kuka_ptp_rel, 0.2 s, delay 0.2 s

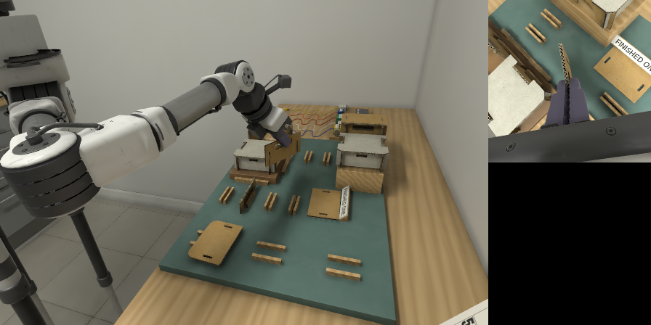R joints 67 89 -84 120 -102 61 22, 766 23 163, 50 33 -80, 56 -83 0, 3. Torso joints 648. Base. Camera 642 -669 481, 3 88 -47, 100 -6 -7

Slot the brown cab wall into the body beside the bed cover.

PTP_REL {A1 -5.35, A2 2.08, A3 0.01, A4 1.32, A5 -4.77, A6 5.59, A7 14.44}
GRIP(0.4)
